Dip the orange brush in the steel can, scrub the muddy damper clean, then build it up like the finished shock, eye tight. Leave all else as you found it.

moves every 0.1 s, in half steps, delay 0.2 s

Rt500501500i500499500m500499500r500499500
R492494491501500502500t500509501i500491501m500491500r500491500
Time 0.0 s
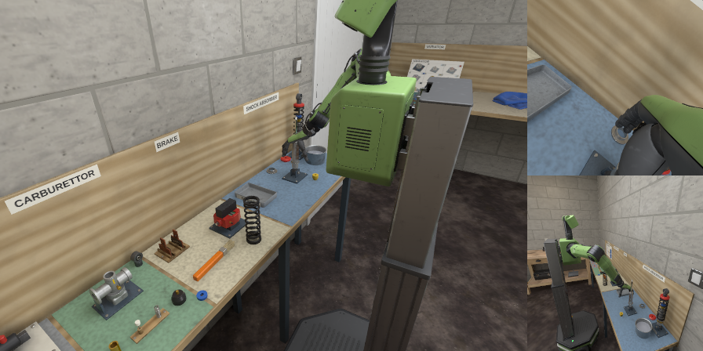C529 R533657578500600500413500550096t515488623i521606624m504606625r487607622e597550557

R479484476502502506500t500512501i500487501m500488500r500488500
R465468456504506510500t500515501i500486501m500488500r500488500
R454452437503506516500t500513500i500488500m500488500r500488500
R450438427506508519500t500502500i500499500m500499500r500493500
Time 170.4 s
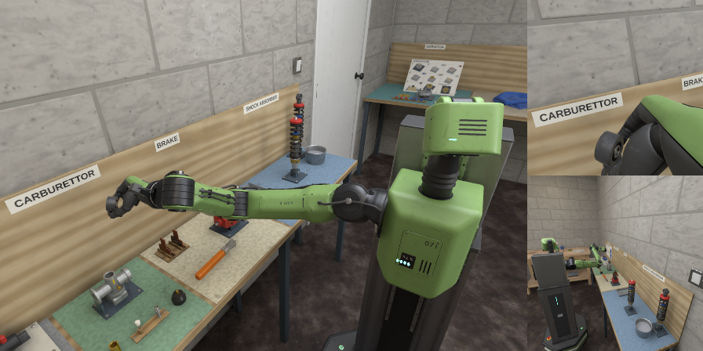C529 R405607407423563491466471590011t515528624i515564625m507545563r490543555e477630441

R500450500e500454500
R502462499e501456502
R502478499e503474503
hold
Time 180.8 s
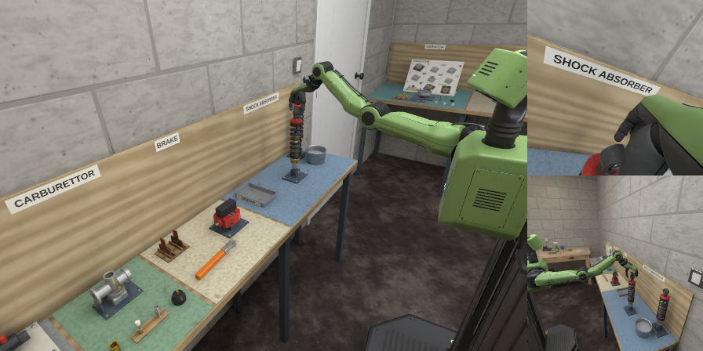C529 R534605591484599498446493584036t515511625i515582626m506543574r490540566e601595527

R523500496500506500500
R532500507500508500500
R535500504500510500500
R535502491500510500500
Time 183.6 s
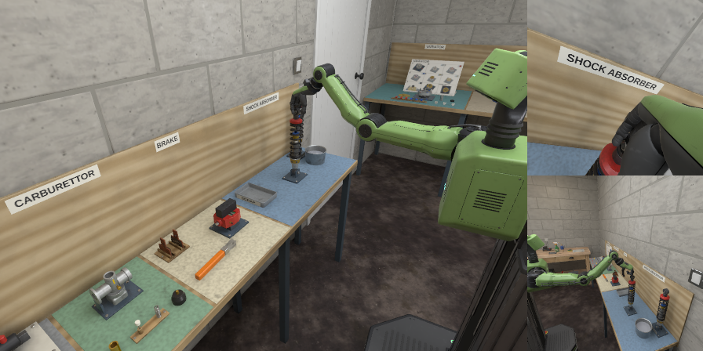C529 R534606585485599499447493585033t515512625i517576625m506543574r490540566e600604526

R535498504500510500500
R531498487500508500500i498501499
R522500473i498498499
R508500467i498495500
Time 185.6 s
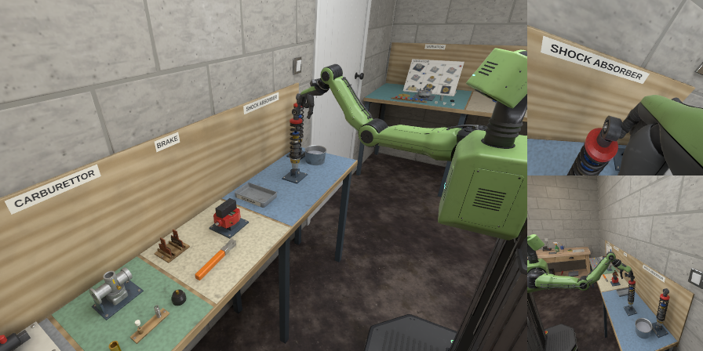C529 R543607584484599500453493588039t515512625i512588625m506543574r490540566e603611528

R451502505500490500500
R455504521502492499500i502505501
R476506537i501512502
R505506543499502498500i500512501
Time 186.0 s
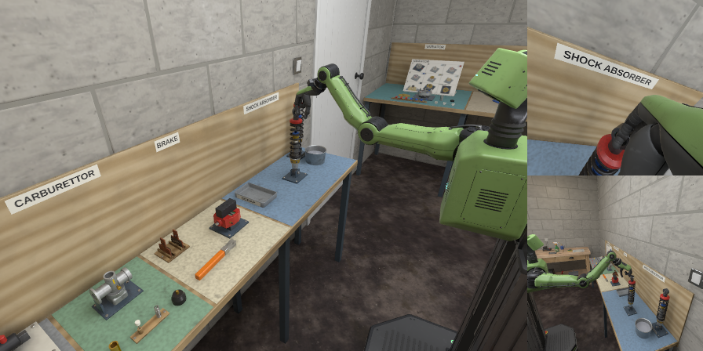C529 R537606582484599499449493586030t515512625i516570624m506543574r490540566e601608526

R527500532500506500500i499510500
R536498517500508500500
R531498502500508500500i498503499
R523498493500506500500i498499499
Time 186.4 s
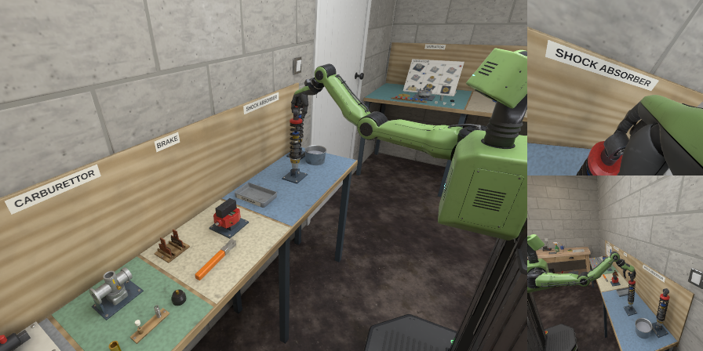C529 R539607589485599499451493587038t515512625i517587626m506543574r490540566e602604528

R517498486500504500500i498496500
R513498481i498492500
R509498477i498488501
R508498475i499484501
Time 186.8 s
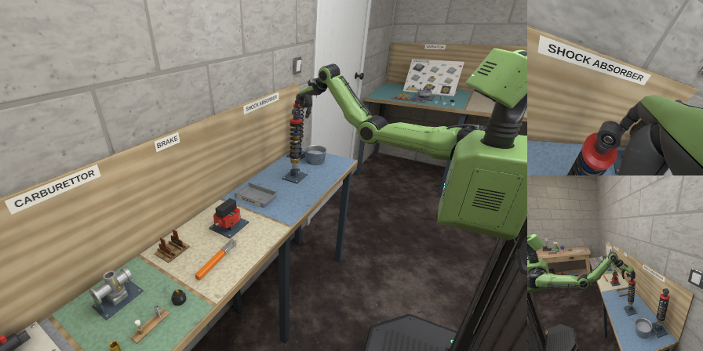C529 R542607588484599500453493588042t515512625i516594625m506543574r490540566e603608529

R503496473500500500500i500479501
R501496470500498500500i501475501
R499496469i503471501
R497496469i505467501
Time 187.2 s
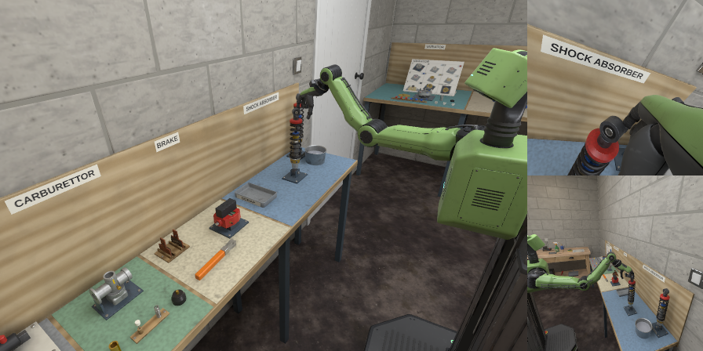C529 R543608585484599500454493588045t515512625i512599623m506543574r490540566e603611528

R495494470i506463500
Ri506459499
Ri507456498
Ri507453497
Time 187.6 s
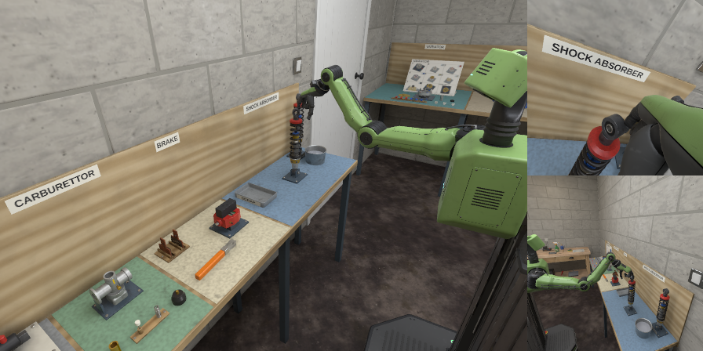C529 R543608584483599499454493589045t515512625i511600623m506543574r490540566e603612528

Ri508452496
hold
R493494474t500491500i507460500
R494492500t500482500i507469505
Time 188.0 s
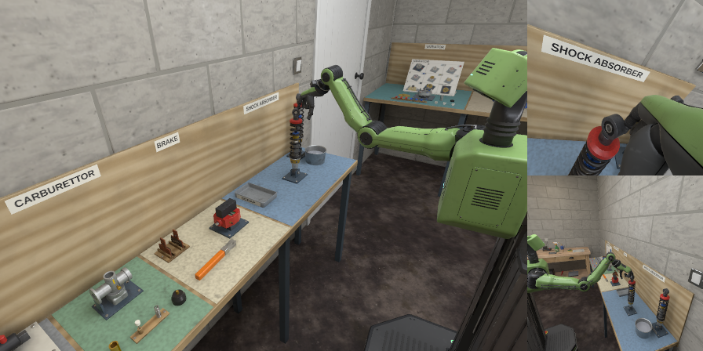C529 R543608584483599500454493589044t515512625i512599623m506543574r490540566e603612528

R499490530500500497500t500480499i506475506
R506486532t500485498i505482504
R512480524500500500500i502494501
R514460517501498502500i502504500
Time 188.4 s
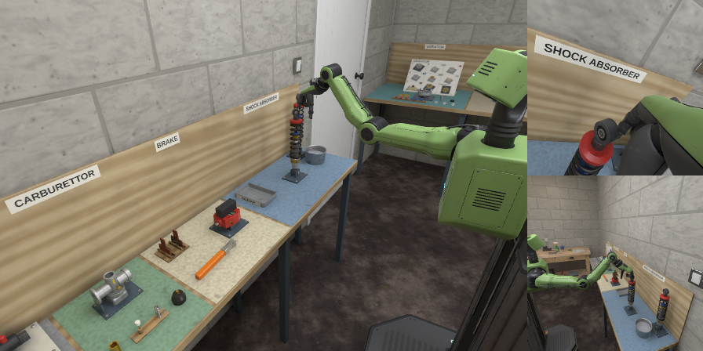C529 R544606589485599499455493589057t515491624i518583629m506543574r490540566e604607530

R514442507501496502500i499515498
R534440478503496497500i497520496
R559452449505502496500i496517496
R567472440509504498500i497512496
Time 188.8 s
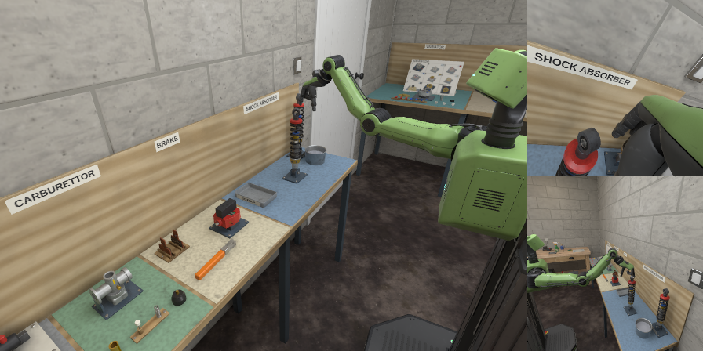C529 R547597591484599500454493588064t515488623i519590628m506543574r490540566e605601531

R556488446513504502500
R532498464510504502500
R513502484
hold
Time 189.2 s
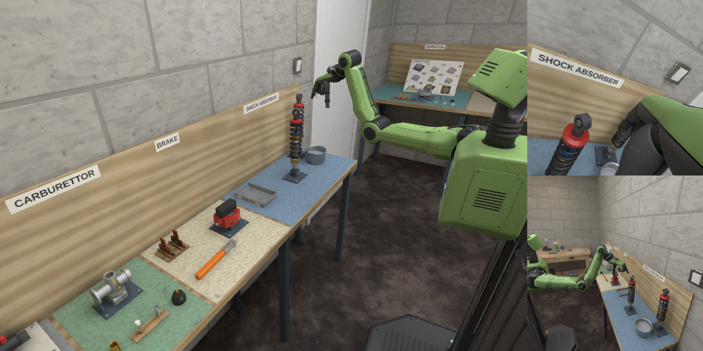C529 R560592580484598508456486589069t515488623i515601625m506543574r490540566e608609532

hold
hold
hold
hold
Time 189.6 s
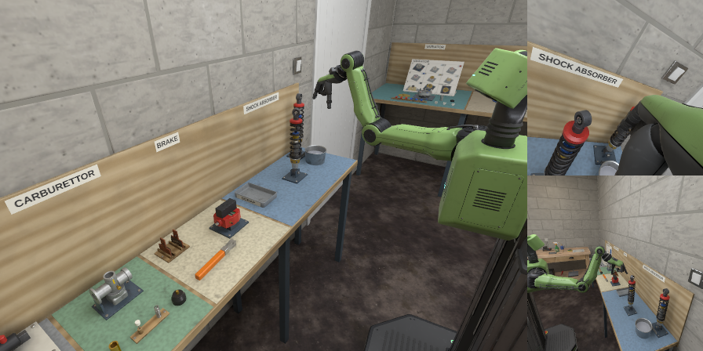C529 R560592579484598508457485589069t515488623i515601625m506543574r490540566e608612532

hold
hold
hold
hold
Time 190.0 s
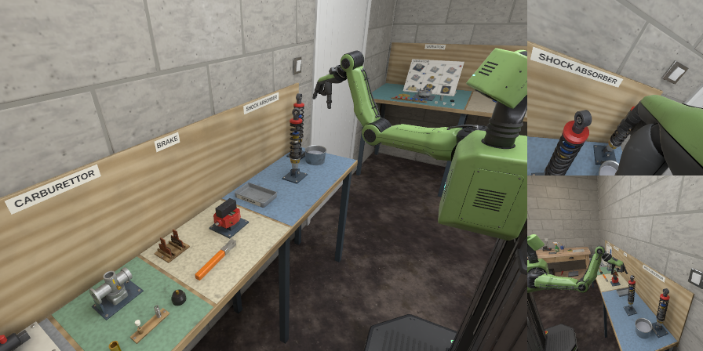C529 R560592579484598508456486589069t515488623i515601625m506543574r490540566e608611532

hold
hold
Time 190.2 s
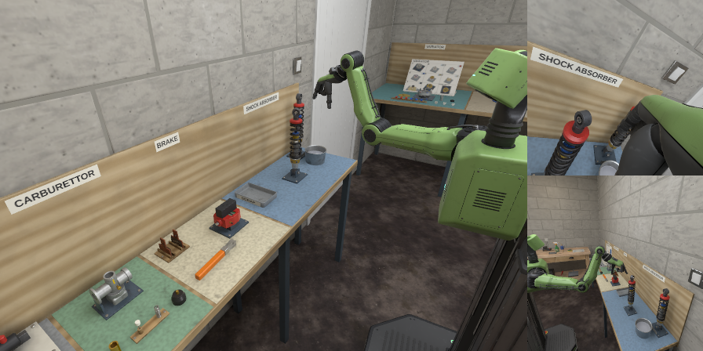C529 R560592579484598508456486589069t515488623i515601625m506543574r490540566e608611532

hold
hold
hold
hold
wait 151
done
